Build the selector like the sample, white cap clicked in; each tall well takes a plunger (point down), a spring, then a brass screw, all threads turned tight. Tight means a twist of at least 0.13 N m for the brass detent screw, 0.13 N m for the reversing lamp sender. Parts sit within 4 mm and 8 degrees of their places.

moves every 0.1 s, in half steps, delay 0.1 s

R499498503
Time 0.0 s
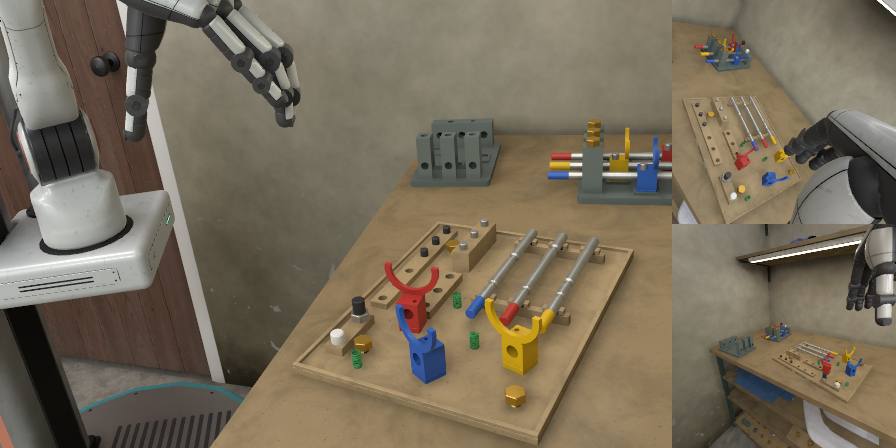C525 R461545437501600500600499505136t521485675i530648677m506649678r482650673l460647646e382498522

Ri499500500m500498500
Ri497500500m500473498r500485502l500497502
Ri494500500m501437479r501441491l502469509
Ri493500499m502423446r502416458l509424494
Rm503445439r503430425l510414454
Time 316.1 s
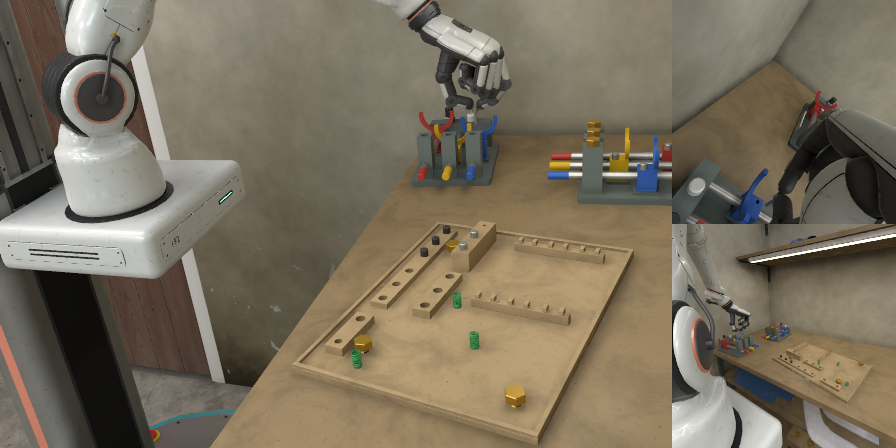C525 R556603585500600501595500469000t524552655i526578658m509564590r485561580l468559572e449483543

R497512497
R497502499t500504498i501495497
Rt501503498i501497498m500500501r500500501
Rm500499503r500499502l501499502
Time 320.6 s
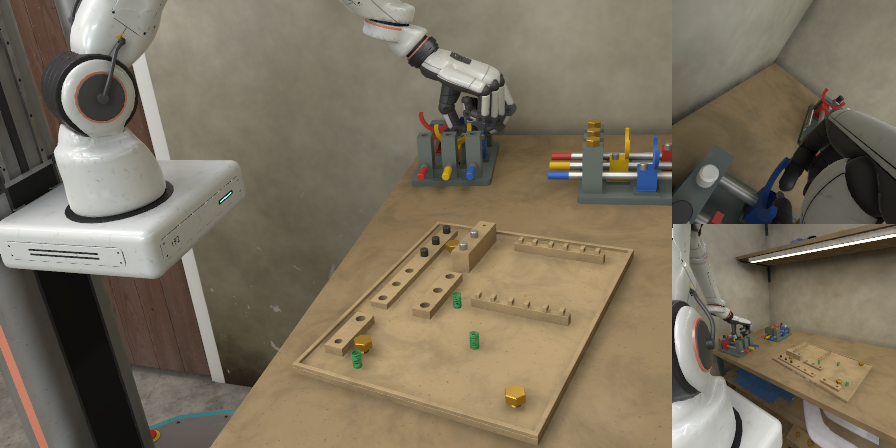C525 R559614585510599499595490470005t524547654i526584657m509563595r486559585l469557577e453488546

Rt500499500m499499507r500501504l501499506
Rm499500505r500500503l501500502
Rr500499502l501500502
Rr500499502
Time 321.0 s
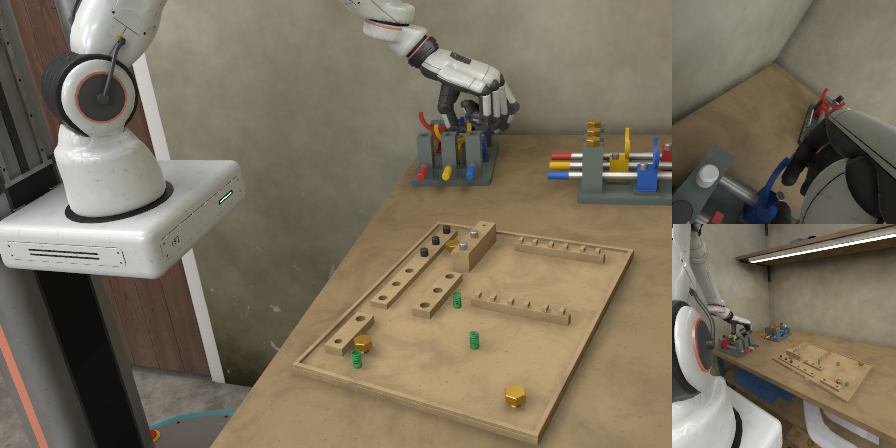C525 R559614585510599499595490470010t524545654i525589657m508562604r486559590l470556583e453488546

hold
Rm500500501r500499502l500500501
hold
Rr500499501
Rr500499501
R499490498
R499480498
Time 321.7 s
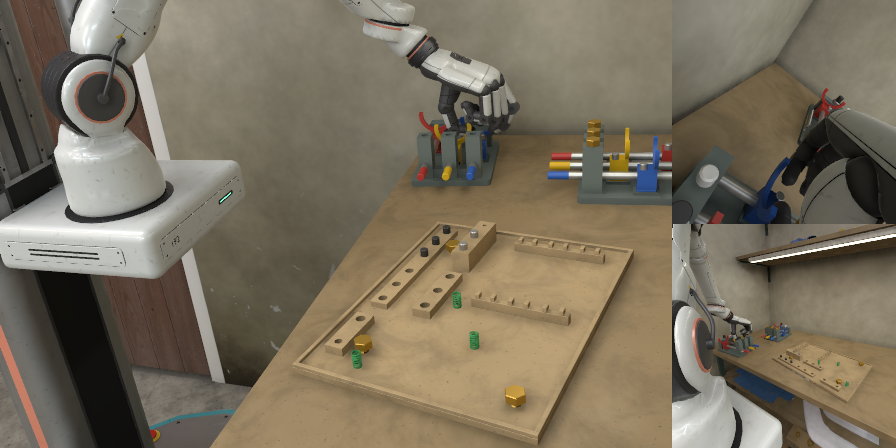C525 R559614585510599499595490470009t524545654i525589657m508562605r486557594l470555585e453487546

R497470495
R496462491500502500500
R494458477500504500500
R490458459500504500500
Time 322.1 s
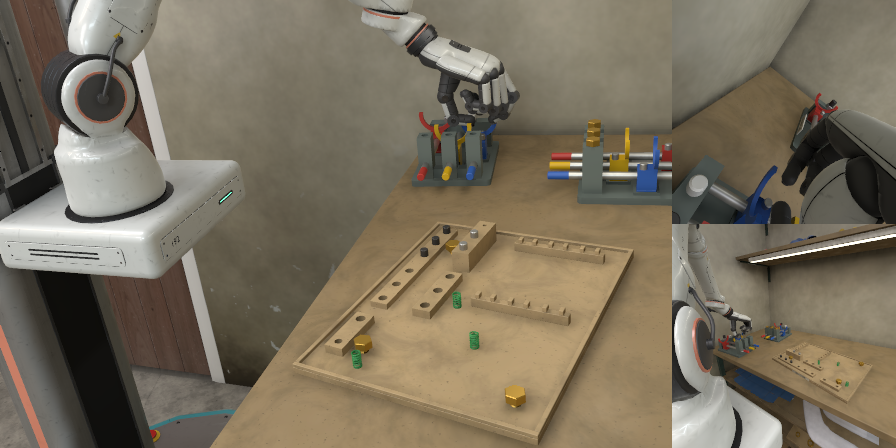C525 R559606582510599499594490469009t524545654i525589657m508562605r486557594l470555585e449483543

R485470439501506502500
R481482421500508504500
R478492409500510504500
R476496401501512502500
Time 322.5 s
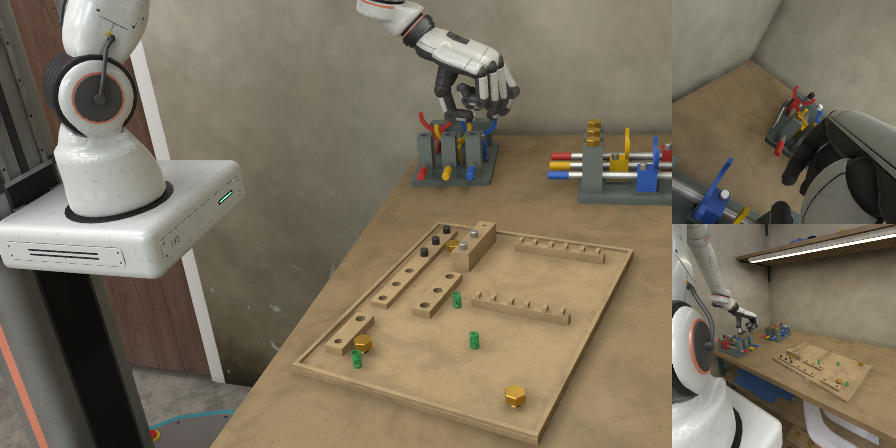C525 R555602566508600499593492463009t524545654i525589657m508562605r486557594l470555585e444477535

R477498398501510502500
R476498396500510504500
R474498397500512504500
R475500399499512503500
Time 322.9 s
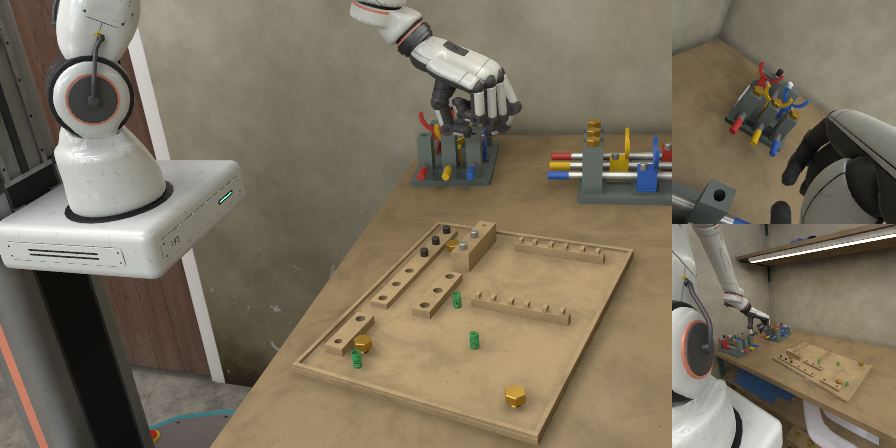C525 R550602543506600500589494456009t524545654i525589657m508562605r486557594l470555585e440473526

R477500398499510503500
R477502398500510504500
R474504397500512504500
R475506399499512503500
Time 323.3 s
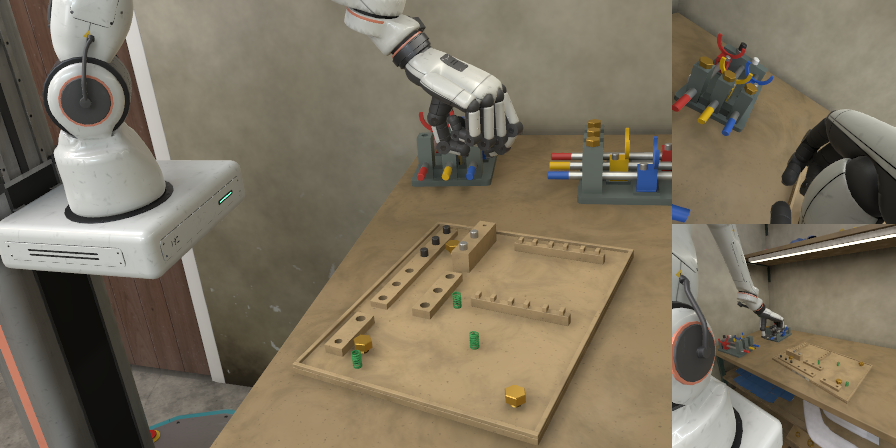C525 R545603521504600500586497449009t524545654i525589657m508562605r486557594l470555585e436470519

R475510399499512503500
R478514404501510502500
R479518413501508502500
R483522424498508501500
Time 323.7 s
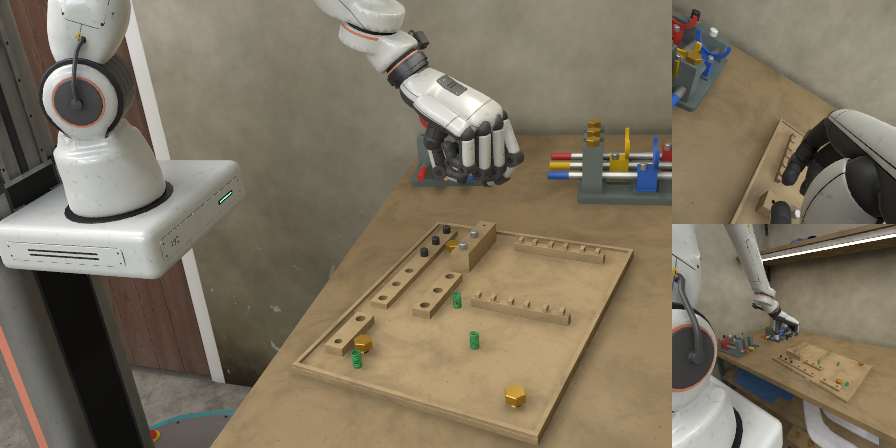C525 R541606500502600501582499443009t524545654i525589657m508562605r486557594l470555585e435470513

R484528441498508501500
R487532458498506501500
R492532473498504501500
R498526490
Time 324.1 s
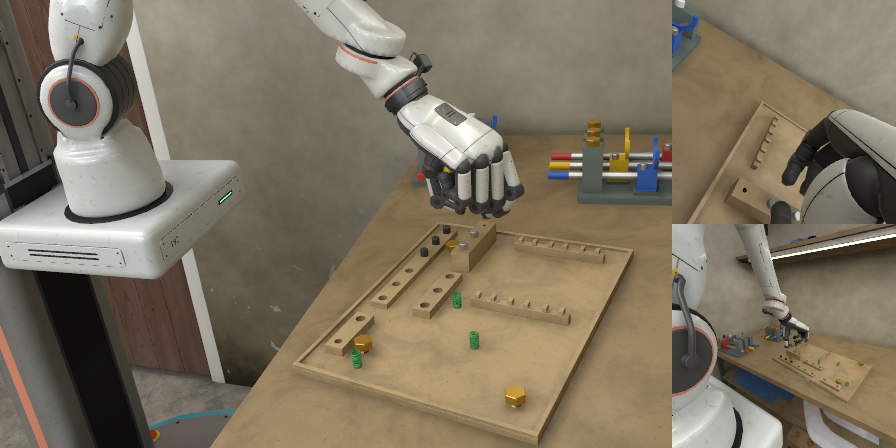C525 R538613490501600501579500439009t524545654i525589657m508562605r486557594l470555585e440472509

R499516498
hold
hold
R496506502
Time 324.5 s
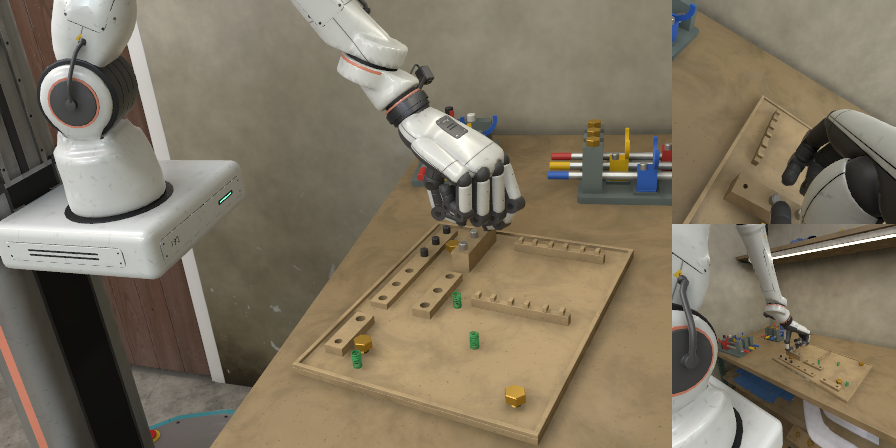C525 R538616489501600501579499439009t524545654i525589657m508562605r486557594l470555585e441472509

R496514502500502500500
R498516501
R500510500
hold
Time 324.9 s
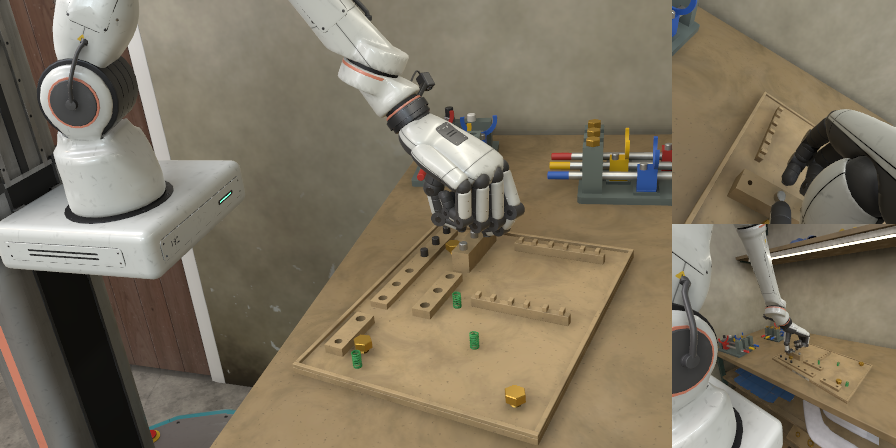C525 R538619490501600501579500438009t524545654i525589657m508562605r486557594l470555585e444474509

R497500499
hold
hold
Rt500502500i500497499
Rt500505500i500494499
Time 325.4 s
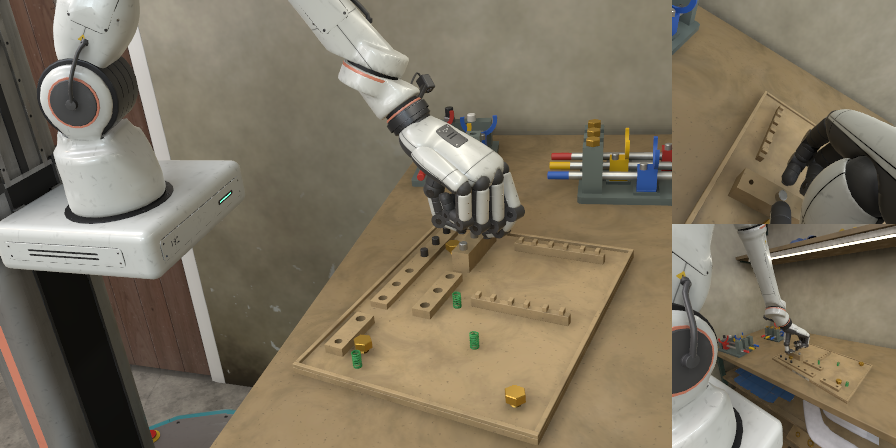C525 R538619490501600500579499438009t524545654i525589657m508562605r486557594l470555585e444474509

Ri500495500
Ri500495500
Rt500502500i500495500
Rt500502500i500495500
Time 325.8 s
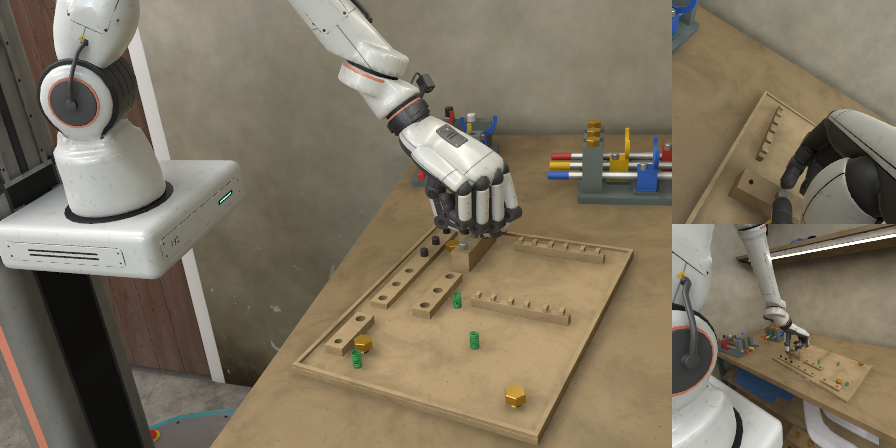C525 R538619490501600500579499438001t524550654i525583657m509562605r486557594l470555585e444474509

Rt500503500i500495500
Rt500504500i501495500
Rt500499500i500499499
Rt501501499i501497498m500500499r500500499l500500499
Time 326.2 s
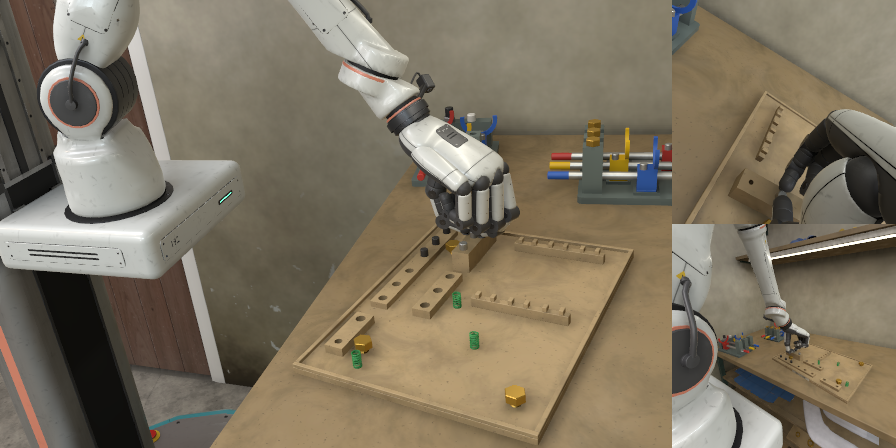C525 R538619490501600501579499438000t524552655i526580658m509561605r486557594l470555585e444474509

Rt501503498i501496497m500500496r500500496l501501497
Rm500500495l501501496
Rm500500495r500500496l501501496
Rt500503499i500497499m500500496r500501496l500500497
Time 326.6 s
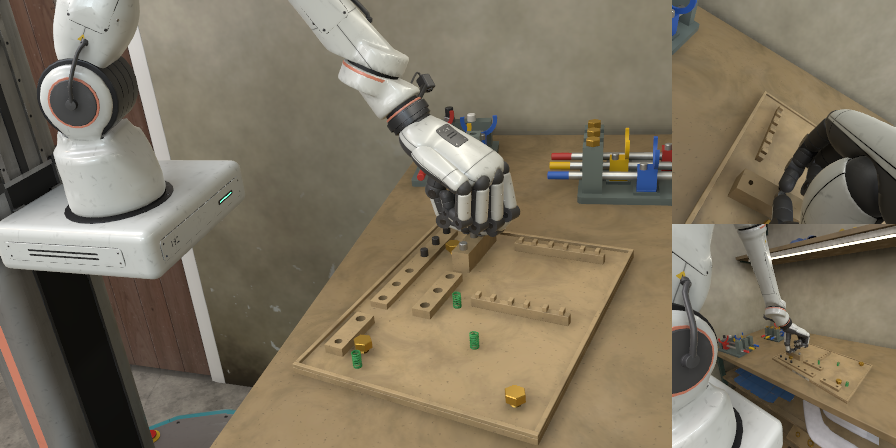C525 R538619490501600501579499438000t525552654i527579656m509562600r486557590l470556581e444474509

Rt500504499m500500496l500501497
Ri500496499m500500496r500501496l500501497
Rt501505498i501495498m500501496r500501496l500501497
hold
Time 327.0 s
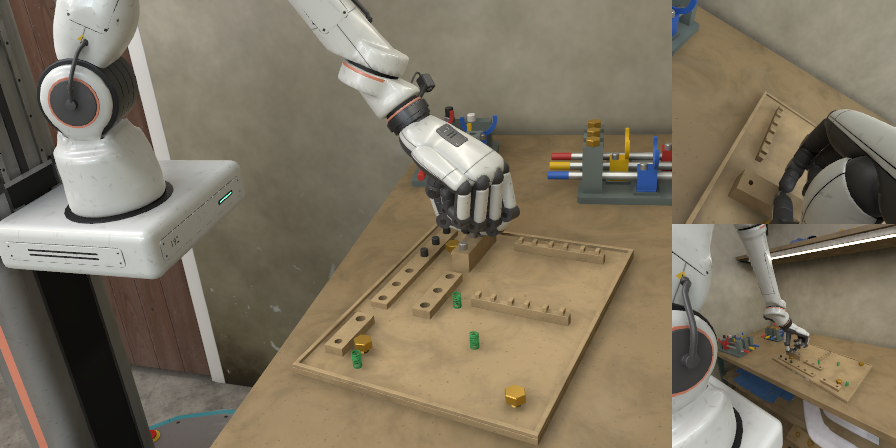C525 R538619490501600501579499438000t524552654i526579656m509562595r486558585l469558577e444474509

Rt501507497i501494497m500501496r499501497l500501497
R497498499
R497488499m500501497r500501497l500501497
R498476501
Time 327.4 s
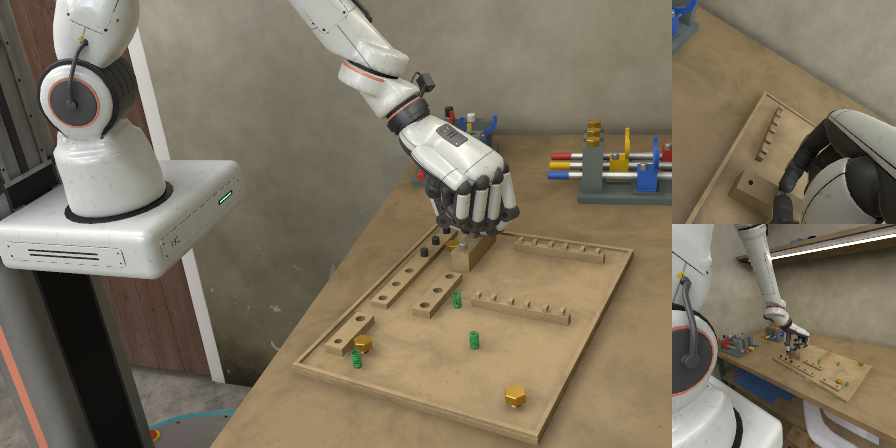C525 R538618490501600501579500438000t524552654i526579656m509563591r486559581l469559574e443473509

R498468501m500501498r500502498
R497468499
R499466498
R499460503
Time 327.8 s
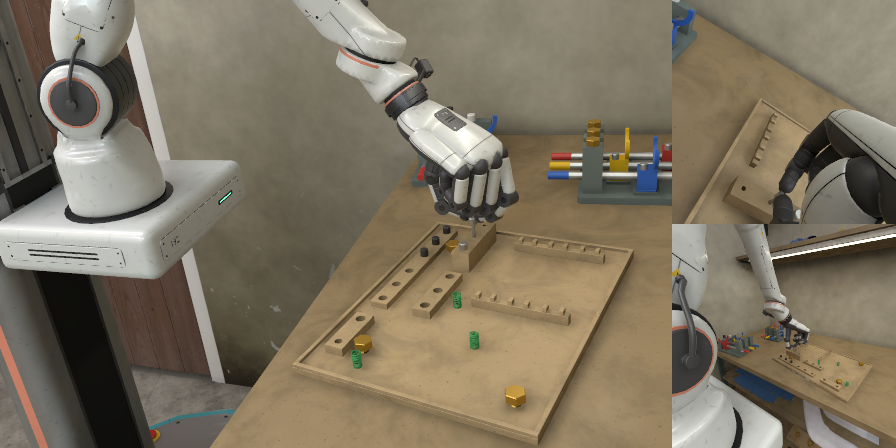C525 R538611490501600501579499438000t524552654i526579656m509564589r486561580l469559572e438471510

R499452512500498500500
R501446526498494501500
R502446547498492501500
R502452567500492500500
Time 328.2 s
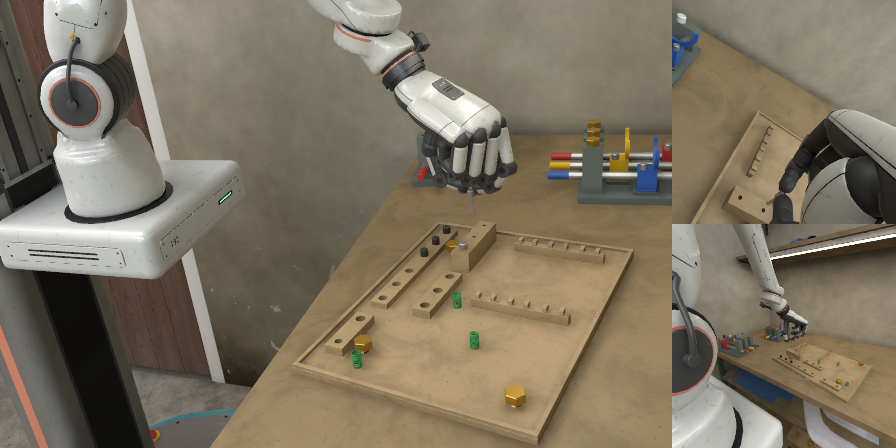C525 R539600496501600500581499441000t524552654i526579656m509564589r486561580l469559572e430468512

R504462584501490502500
R504470595501490502500
R505478601503488501500
R505484601503488501500
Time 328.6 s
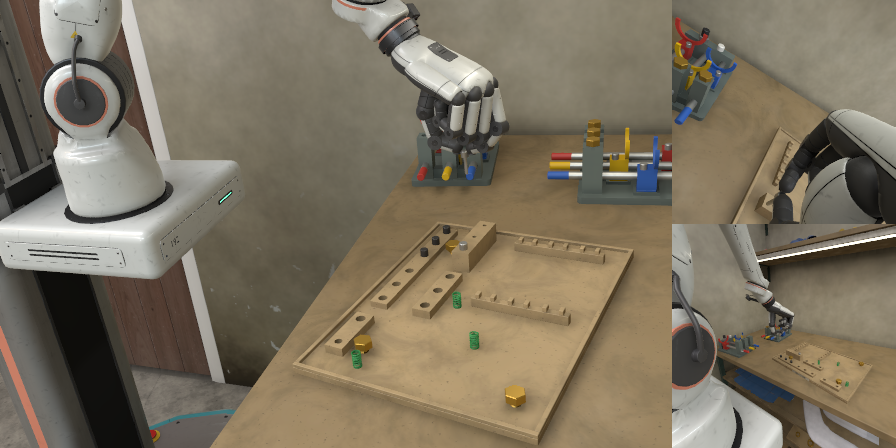C525 R540593516501600500585499447000t524552654i526579656m509564589r486561580l469559572e427467516

R505490601503488501500
R505494601503488501500
R505496601503488501500
R505498601503488501500
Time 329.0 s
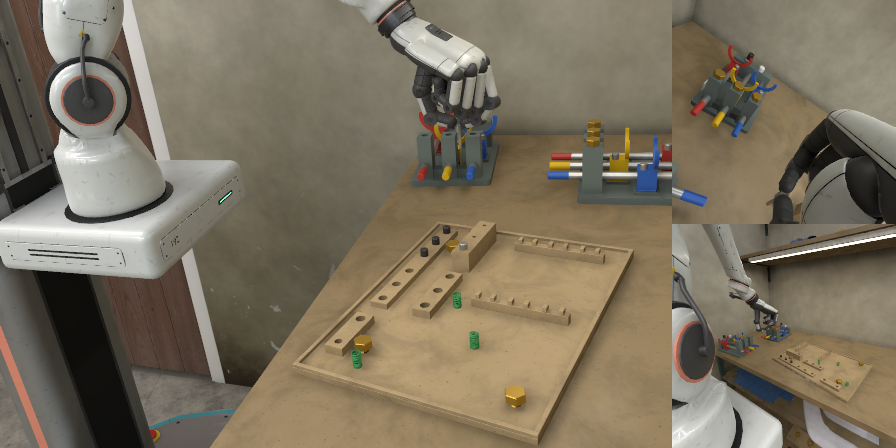C525 R541592539501600500589499455000t524552654i526579656m509564589r486561580l469559572e429468521

R506498603502488499500
R505498601502488499500
R504500599503488501500
R504506595503488501500
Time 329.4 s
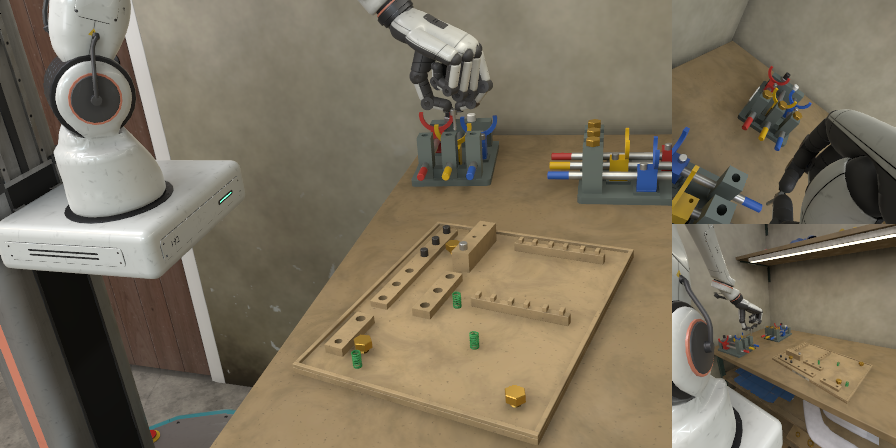C525 R542592562501600500593499463000t524552654i526579656m509564589r486561580l469559572e433470529

R505520582502490499500
R503532565502492499500
R501542541504494500500
R499546522504496500500
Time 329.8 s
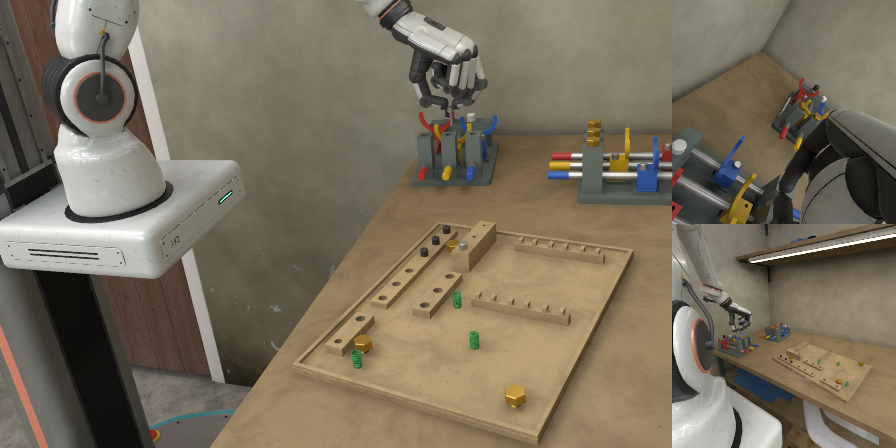C525 R543599577500600500595500469000t524552654i526579657m509564589r486561580l469559572e439475536

R499538507
R498528501
R499514498
R498504496t501506497i501495499
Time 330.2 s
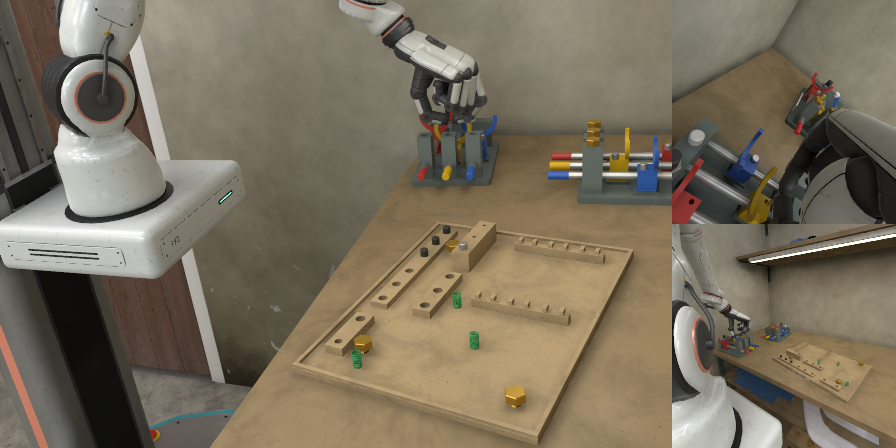C525 R543605578500600501595500469000t524552654i526579657m509564589r486561580l469559572e442477538

Rt501504498i501497500
Rt501503498i500498499m500499502r500500501l501500501
R499498498499498498500m500499503r500499502l501499502
R505498496500498496500m500499503r500499502
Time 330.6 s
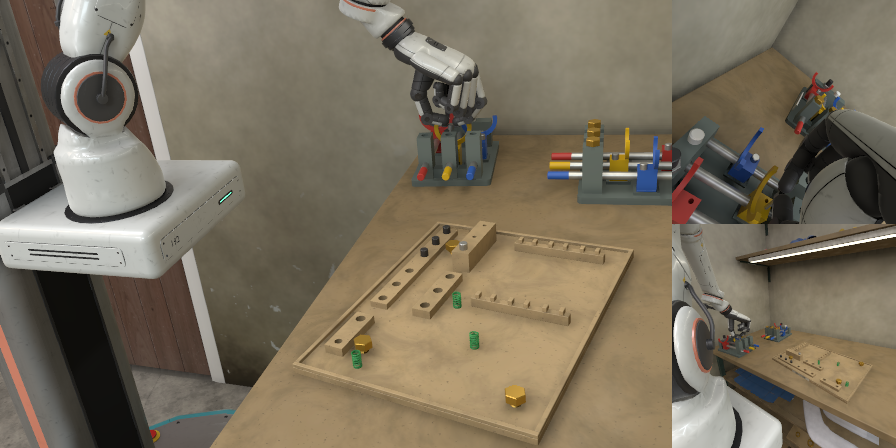C525 R543605578501600501595500470000t525553654i526579657m509563591r486560581l469559573e442477538

R509500496502500495500m500500503r500499502l501499502
R507502497
R501502497501500497500
R499500498
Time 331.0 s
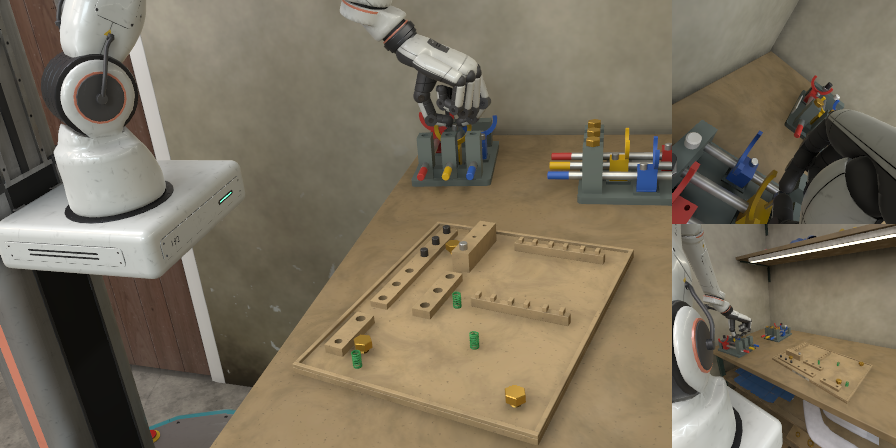C525 R545606578503600502595498470000t525553654i526579657m509563593r486559583l470558575e442477538

R497502499
R499502498
R500504496
R500504496
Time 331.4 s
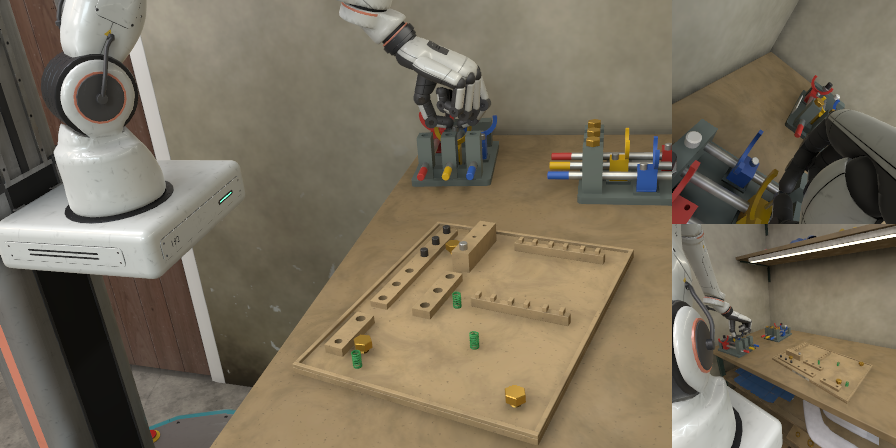C525 R545607577504600502595497470000t525553654i526579657m509563593r486559583l470558575e443478538

R501504497
R499502498
R497504499
R496506500
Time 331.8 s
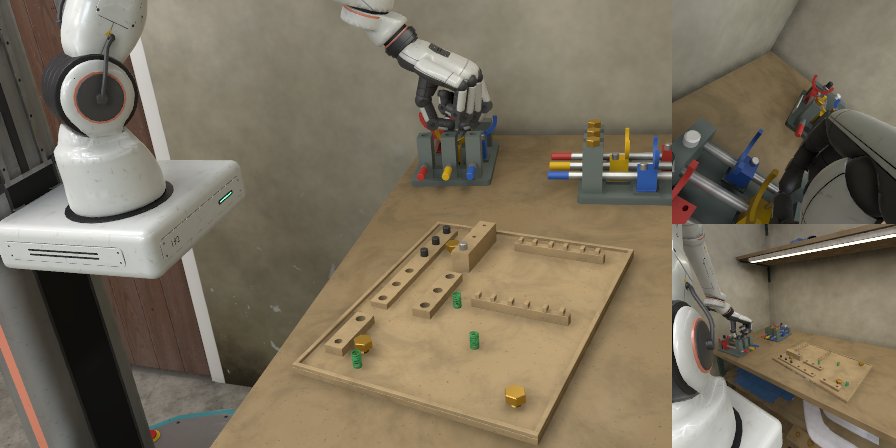C525 R546608577504600502595497470000t525553653i526579657m509563593r486559583l470558575e443478538

R496508500i501496498
Rt500503499i501495498m500500499r499501499l500501499
Rt500504498m500500497r499501498l500501498
Rt500505498i501494498m500501497r500501497
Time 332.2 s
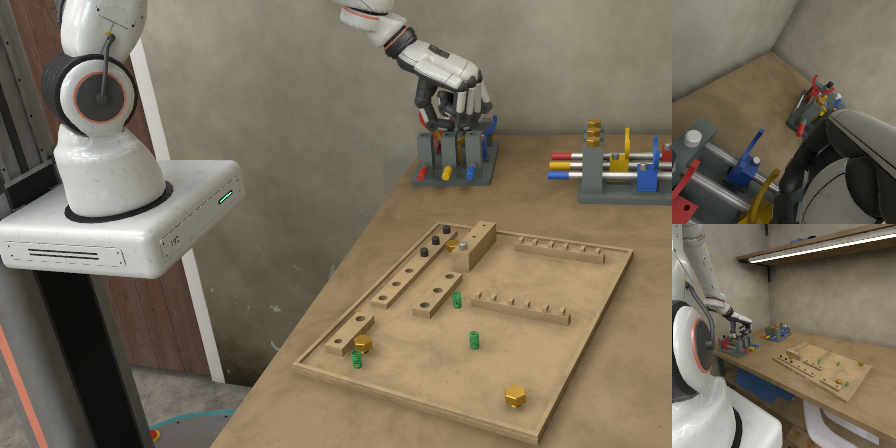C525 R546608578504600503595497470000t525553654i526579656m509563592r485560582l469559574e443478539

Rt501506498m500501497
Ri501493498r500501498l500501499
hold
R497502497
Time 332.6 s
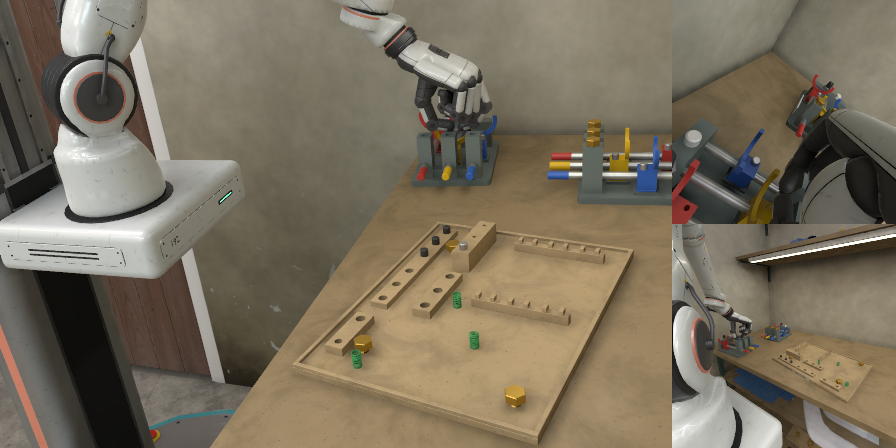C525 R546608578504600503595497470000t525552654i526579657m509564589r486561580l469560573e443478539

R497496497499500503500
R495490498
R493486499
R489486501
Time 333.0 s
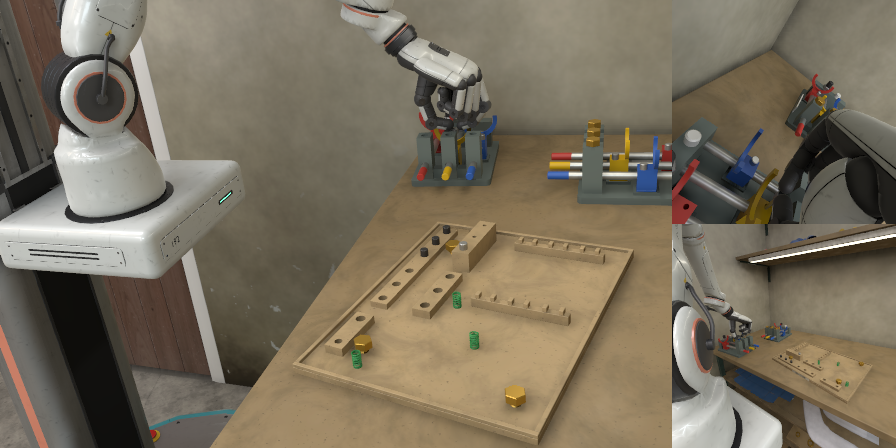C525 R545607577503600502595498470000t525552654i526578657m509564589r486561580l468560572e442477538

R487490501t500505498i500496498
R490494502t500503499i500498499m500500501r500500501l501499501
Rm500499502r500499502l501499502
R497498499m500499503r500499502l501499502
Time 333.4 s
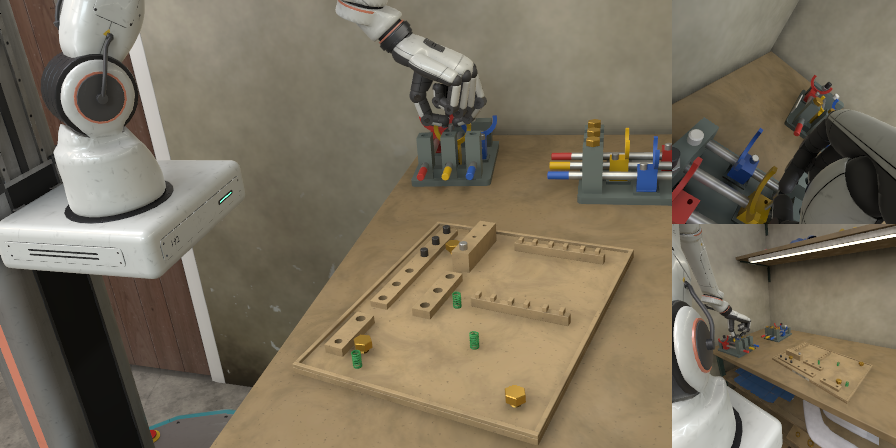C525 R543605578503600502595498470000t524553654i526578657m509564590r486561581l469559573e441476538

Rm500499503r500499502l501499502
hold
R501498497497502495500
R505500497493502485500
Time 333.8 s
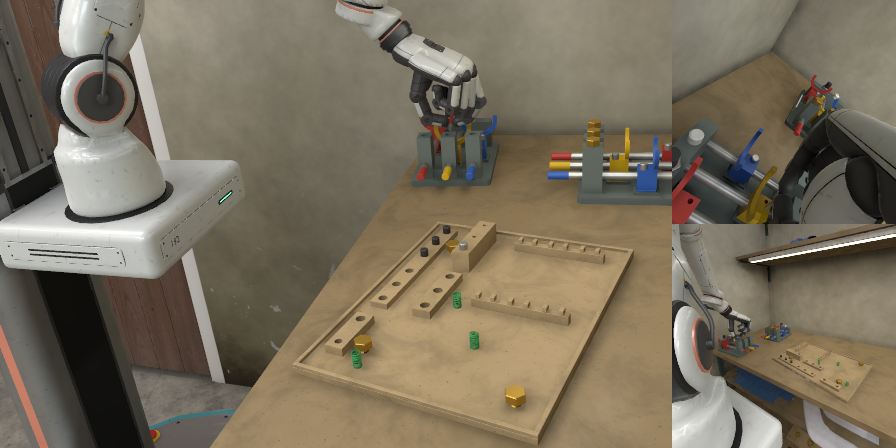C525 R544605578504600501595496469000t524553654i526579657m509563593r486560583l469558575e441477538

R504500500493500485500i501497498m500500501
R501502502t501503498i501496498m500501500
R499502498m500501499r500501499l500501499
R499502498t500503499i500497499r500500499l501500500
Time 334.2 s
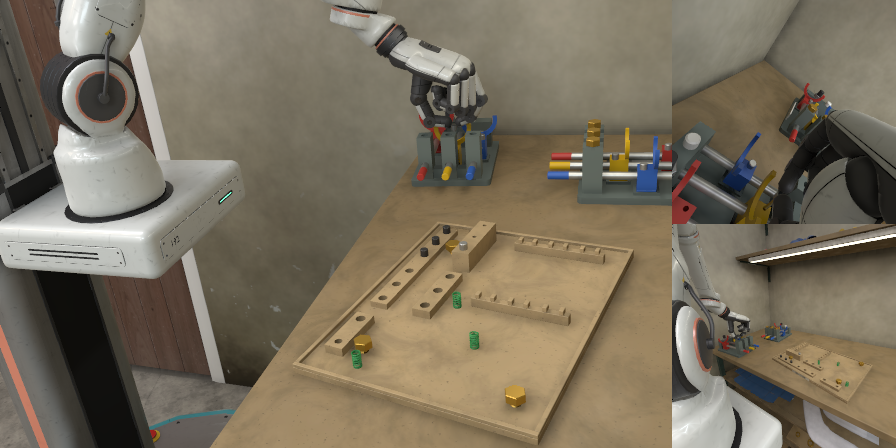C525 R545606578511599498595489470000t525553654i526578657m509563593r486560583l469558575e441477540

R499502498m500500501
R501504497r500500501
R500504496
R500502496
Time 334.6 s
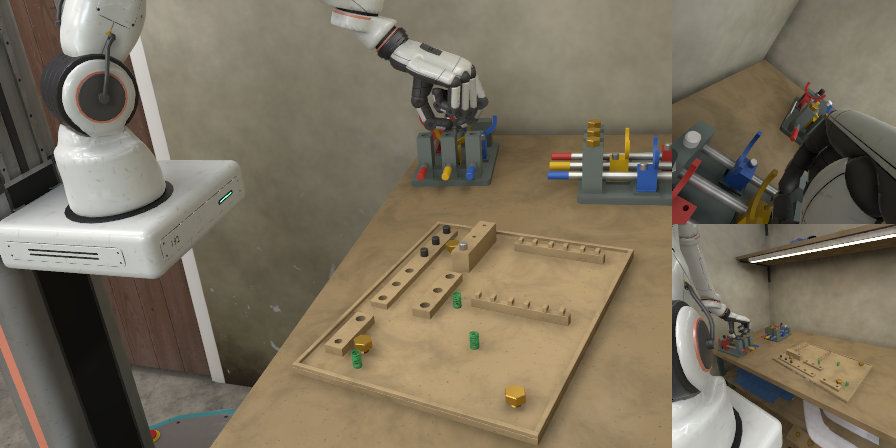C525 R545607577510599498595489470000t524553655i526578658m509563593r486560583l470558575e442478540

R498502496
R497504499
R497506499
R498506501
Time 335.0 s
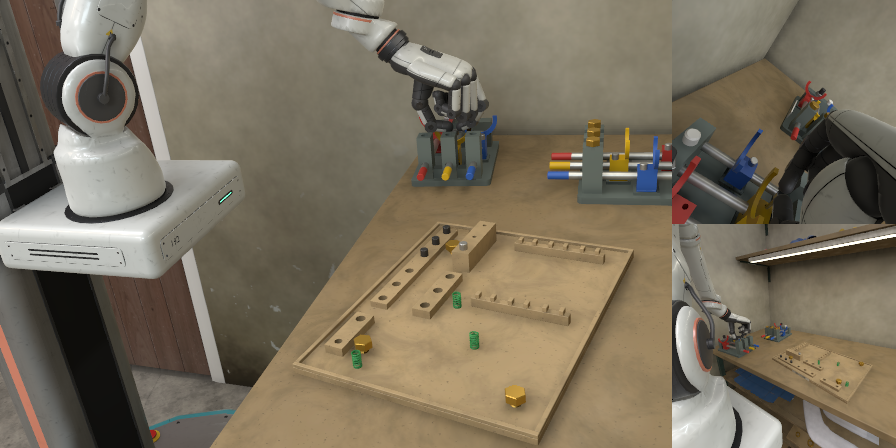C525 R545608577511599498595489470000t524553655i526578658m509563593r486560583l470558575e442478540

hold
R497500499
hold
hold
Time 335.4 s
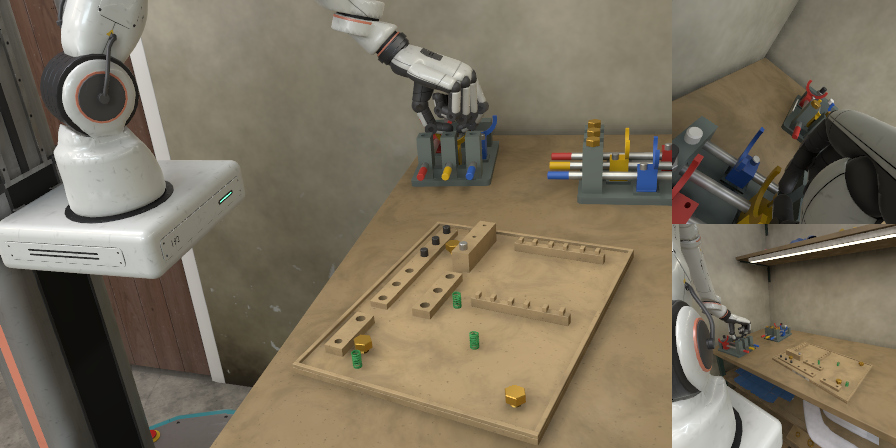C525 R545609577511599498595489470000t524553655i526578658m509563593r486560583l470558575e443478541

hold
hold
R499504498497500495500
R499510498498500490500
R496512500498500490500i501497498
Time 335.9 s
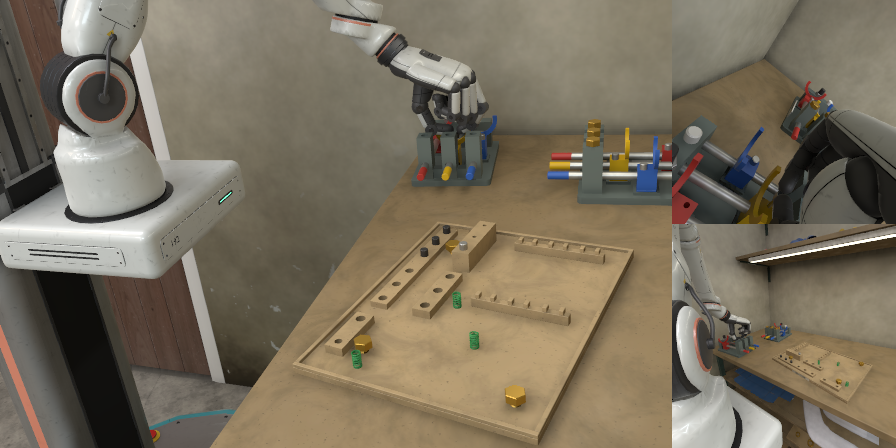C525 R546610577514599497594486470000t524553654i526578658m509563593r486560583l470558575e443479542

R496510500498500490500
hold
hold
hold
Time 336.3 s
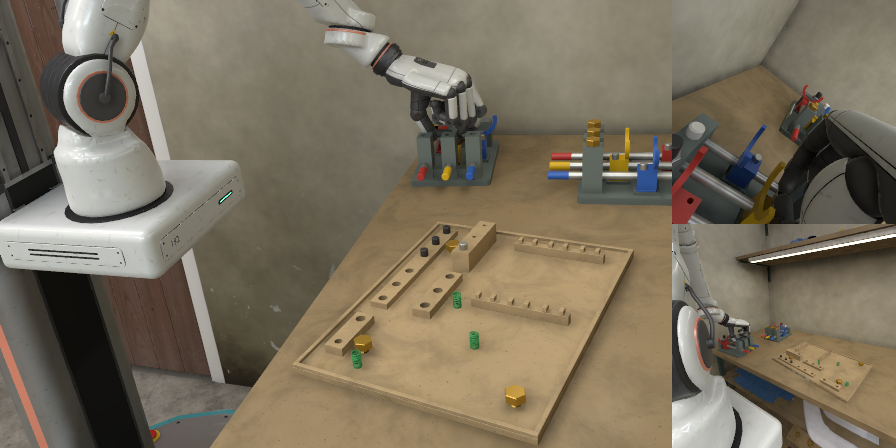C525 R545612577518598496594481470000t524553654i526579658m509563593r486560583l470558575e444480543

hold
Rt500502499
Rt500501499i500499499
Rt500499500i500501500
hold
Rt500498500i500502500
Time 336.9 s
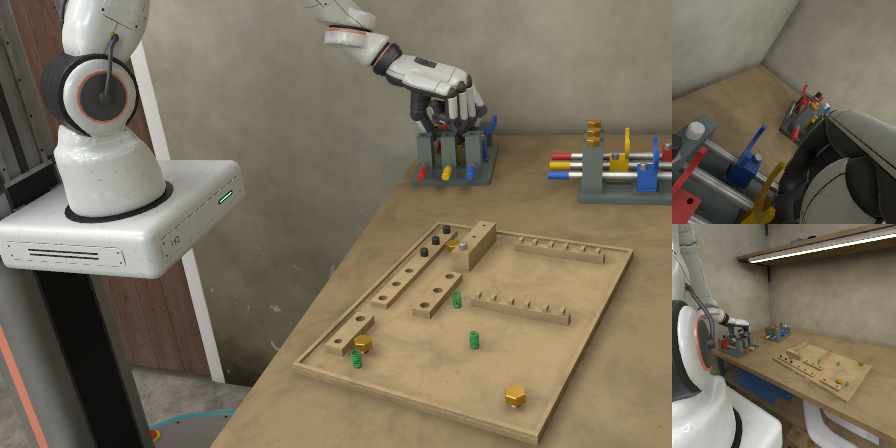C525 R545612577518598496593481470000t524552654i526579657m509563593r486560583l470558575e444480543

Rt500493500i499508499m500499504r500498504l500498503
Rt500492500i498509499m500499507r500498506l501497504
Rt500495500m500501506r500498506l501497504
Rm500500503r500499506l501498504
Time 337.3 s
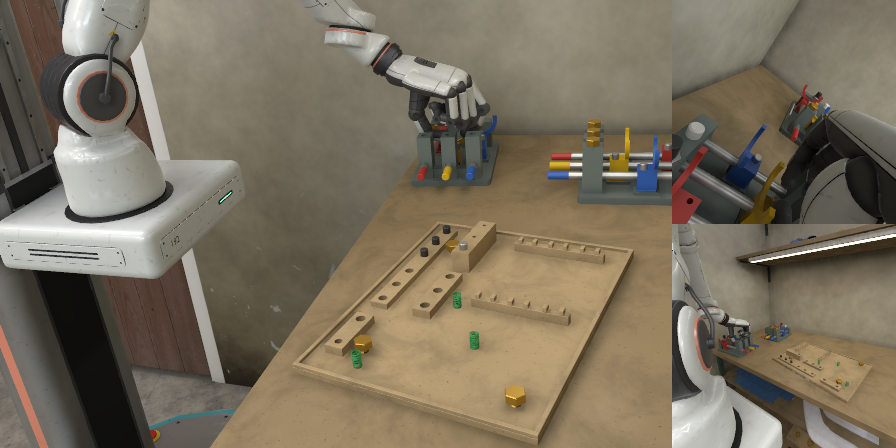C525 R545612577518598496593481470009t524545654i525588657m509563600r486558589l470555579e444480543

Rm500500503r500500503l500500503
Rm500500503r499500503l500500502
Rm499500503l500501502
Rm499500503r500500502
Rl500501502
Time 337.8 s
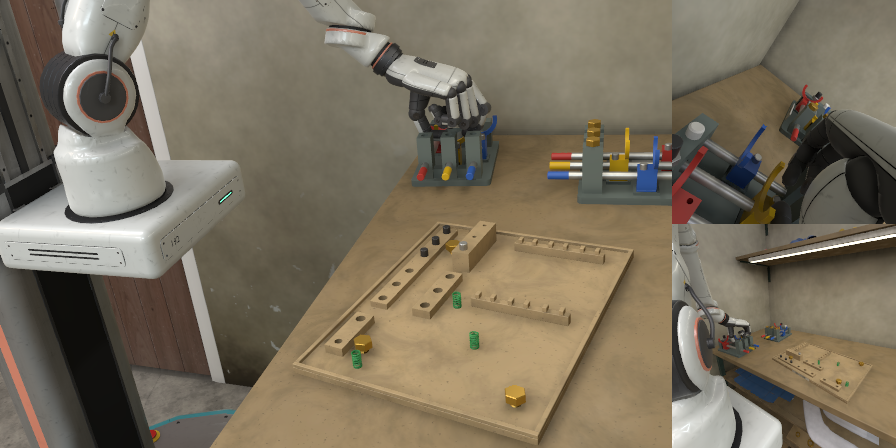C525 R545612577518598496594481470009t524545654i525589657m509562604r486557594l470555584e444480543

Rm500500502
Rm500500501
R497492499i500499500
R499482498
R504472494500498500500
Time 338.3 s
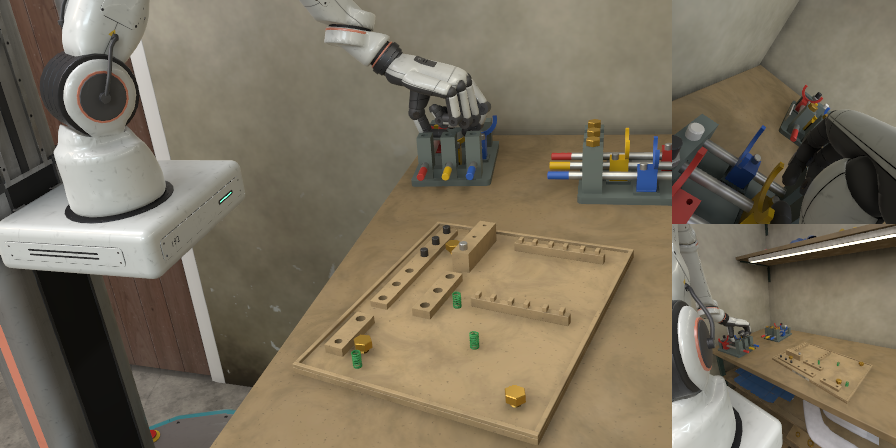C525 R545610577518598496593481470009t524545654i525589657m509562605r486558594l469555585e443479542

R513466485499496503500
R526466470500492509500
R538472458500488513500
R550478446499486516500
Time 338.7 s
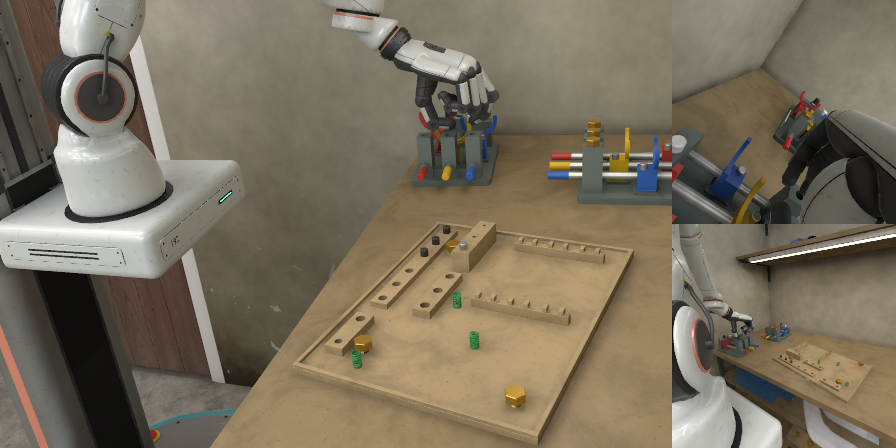C525 R551604572513599496596487475009t524545654i525589657m509562605r486558594l469555585e442477537

R556482441497484517500
R556484439496484515500
R553486438496484515500
R550490437496484515500
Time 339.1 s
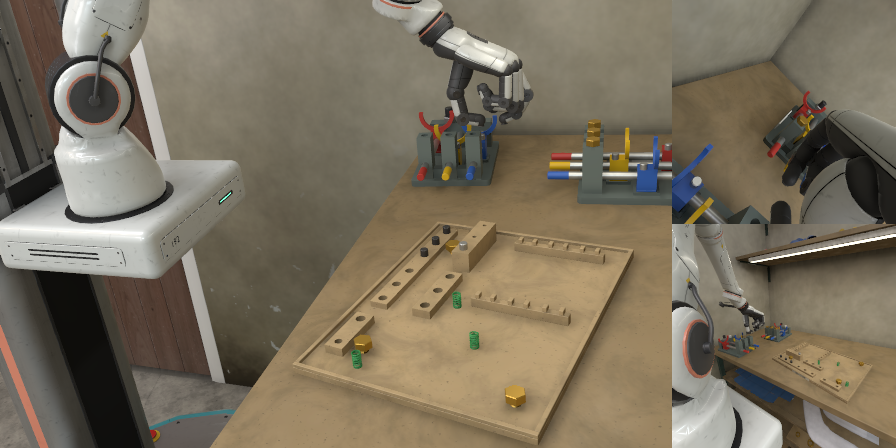C525 R563601559500600494599499488009t524545654i525589657m509562605r486558594l469555585e449479530

R549492433495482513500
R546492432495482513500
R544492424495480513500
R539496413494476511500
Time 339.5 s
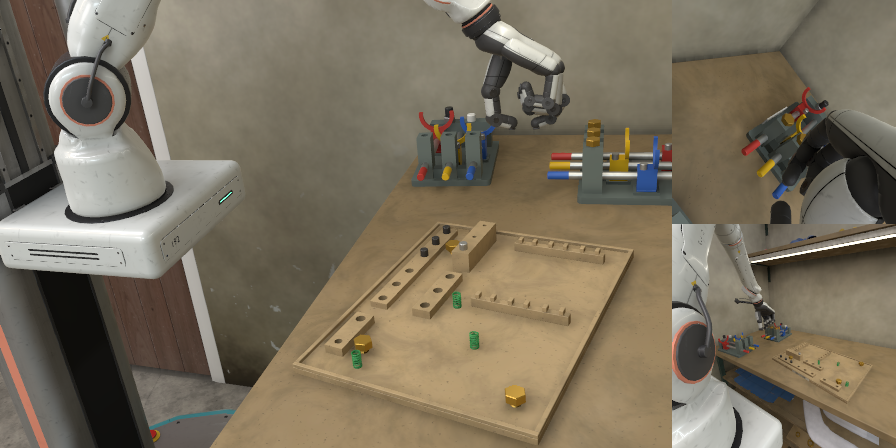C525 R573600543489599489599511502009t524545654i525589657m509562605r486558594l469555585e457484524

R527498401493472510500
R509498396495470509500
R490498397498470505500
R466500403503470501500
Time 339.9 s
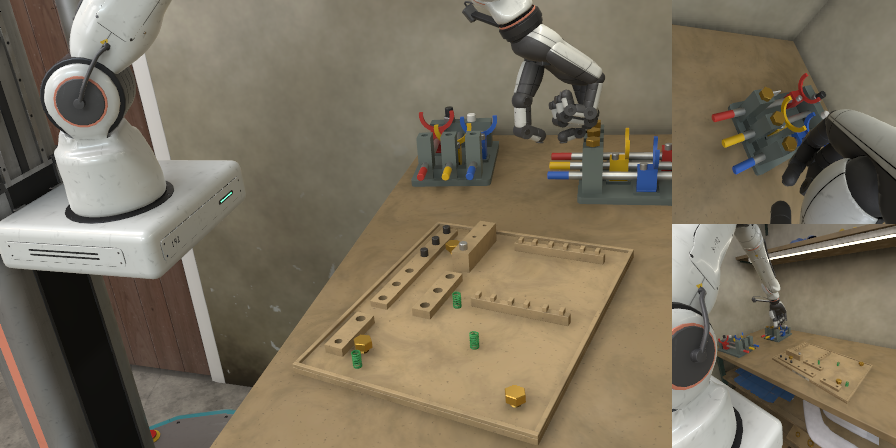C525 R576600521486598483596518523009t524545654i525589657m509562605r486558594l469555585e461486515

R449502409504472498500
R436506415505474497500
R427508424509474496500
R422510432511476495500
